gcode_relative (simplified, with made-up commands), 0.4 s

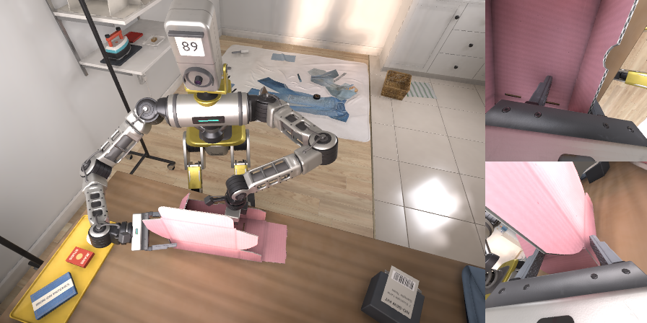R 457 -120 79, -14 97 -22, 93 5 -37, 87. L 396 70 15, -2 -12 -99, -98 18 0, 53. Base. Camera 834 91 850, -65 3 -76, 5 100 0

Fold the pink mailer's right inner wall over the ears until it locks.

T1 G91 G1 X6.3 Y3.6 Z-10.2 A-3.8 B-0.4 C-11.3 S72.6
T2 G91 G1 X0.0 Y0.0 Z0.0 A0.0 B0.0 C0.0 S53.9
